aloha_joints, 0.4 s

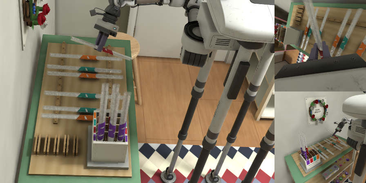R joints 103 93 -85 121 -59 64 -15, 618 -159 209, 32 52 -79, 52 -79 -31, 15. Torso joints 643. Base. Camera 688 1304 1366, -13 -71 -69, -99 6 13
[1.791, 1.625, -1.484, 2.116, -1.029, 1.122, -0.253, 0.14, 0.643, 0.000, 0.000, 0.000]

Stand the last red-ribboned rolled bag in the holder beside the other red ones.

[1.805, 1.487, -1.355, 2.295, -0.903, 1.063, -0.319, 0.11, 0.643, 0.000, 0.000, 0.000]
